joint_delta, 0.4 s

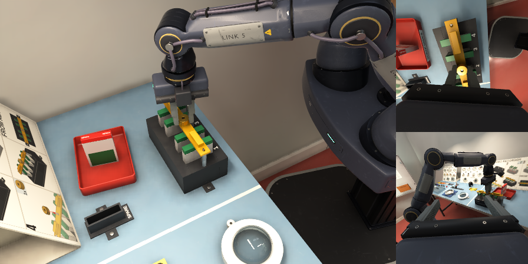R joints 18 -50 -10 139 57 79 91, 223 -141 1185, 55 82 -15, 81 -57 -13, 110. L joints -27 50 -8 61 -13 77 112, 568 43 983, 0 0 -100, -100 4 0, 23. Torso joints 479. Camera 653 658 1603, -13 -67 -73, -97 22 -3

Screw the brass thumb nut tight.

L560499623498408516022477
